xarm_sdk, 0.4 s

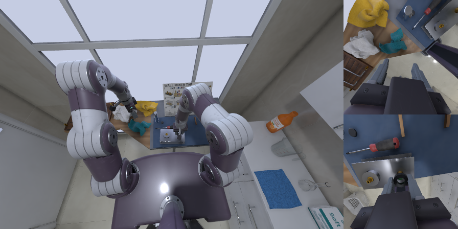R 354 -92 122, 1 0 -100, -2 -100 0, 38. L 450 213 289, -1 -1 -100, -88 -48 1, 64. Base. Camera 12 -5 923, 53 -5 -84, -9 -100 0
right.set_servo_cartesian([354.4, -91.9, 121.9, -179.8, -0.7, -1.2])
right.set_gripper_position(343)
left.set_servo_cartesian([449.7, 213.3, 289.3, 179.4, -0.2, -61.2])
left.set_gripper_position(579)
base.move(0.0, 0.0, 0.0)

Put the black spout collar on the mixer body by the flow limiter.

right.set_servo_cartesian([352.6, -89.8, 114.6, -179.8, -0.6, -0.8])
right.set_gripper_position(268)
left.set_servo_cartesian([449.8, 213.3, 289.2, 179.4, -0.2, -61.2])
